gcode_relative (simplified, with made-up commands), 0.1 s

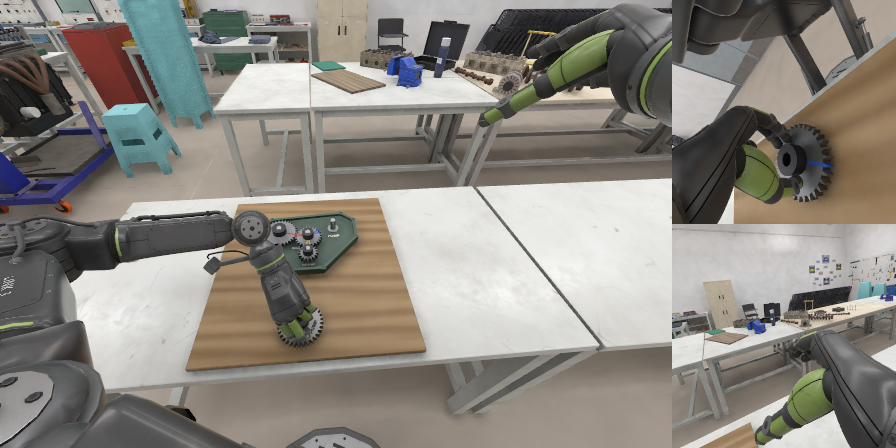R 478 -67 480, 57 58 -58, 82 -41 39, 96, tips 15 -12 123, 21 106 124, 4 106 125, -13 107 122, -28 104 102. L 316 184 44, 20 -26 -94, 81 59 1, 44, tips 15 -18 125, 24 -77 126, 7 -77 125, -10 -40 66, -22 -39 60. Base. Camera 100 27 566, 69 23 -69, 32 -95 0

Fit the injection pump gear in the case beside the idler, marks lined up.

T2 G91 G1 X0.9 Y0.1 Z0.0 A0.0 B0.0 C0.0 S35.5
T2 M100 (thumb) 0.1 -2.7 0.1
T2 M100 (index) 0.0 4.1 0.1
T2 M100 (middle) 0.0 3.6 0.0
